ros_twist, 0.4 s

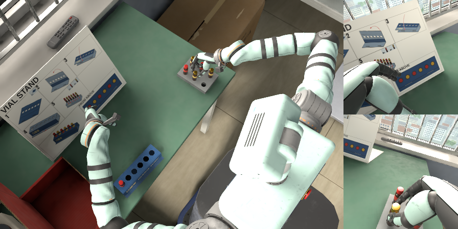R 484 -279 74, 7 49 -87, 99 -13 0, 10, tips 13 22 105, 13 53 106, 6 37 62. L 603 100 151, -5 -47 -88, -100 1 5, 81, tips 13 11 103, 18 -89 104, 3 -89 105. Base. Camera 121 333 1367, 23 -30 -93, -77 -63 1

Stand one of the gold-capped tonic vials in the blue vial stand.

right_twist: {linear: {x: 0.000, y: 0.001, z: -0.001}, angular: {x: 0.00, y: 0.00, z: 0.00}}
right_gripper: {position: 0.000}
right_thumb: {thumb_x: 0.000, thumb_y: 0.010, thumb_z: -0.003}
right_index: {index_x: 0.003, index_y: -0.016, index_z: -0.004}
right_middle: {middle_x: 0.000, middle_y: 0.000, middle_z: 0.000}
left_twist: {linear: {x: 0.000, y: 0.000, z: 0.000}, angular: {x: 0.00, y: 0.00, z: 0.00}}
left_gripper: {position: 0.081}
left_thumb: {thumb_x: 0.000, thumb_y: 0.000, thumb_z: 0.000}
left_index: {index_x: 0.000, index_y: 0.000, index_z: 0.000}
left_middle: {middle_x: 0.000, middle_y: 0.000, middle_z: 0.000}
cmd_vel: {linear: {x: 0.000, y: 0.000}, angular: {z: 0.000}}
